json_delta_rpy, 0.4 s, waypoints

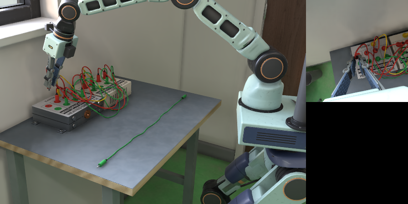R 751 86 161, 35 -12 -93, -32 -95 0, 12. Base. Camera 200 1249 640, 15 -90 -40, -98 -18 3

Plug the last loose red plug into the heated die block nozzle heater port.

{"arm": {"position": {"x": 9.3, "y": -4.8, "z": -45.5}, "rotation": {"roll": 0.0, "pitch": -0.2, "yaw": -0.1}, "grip": 0.00}}
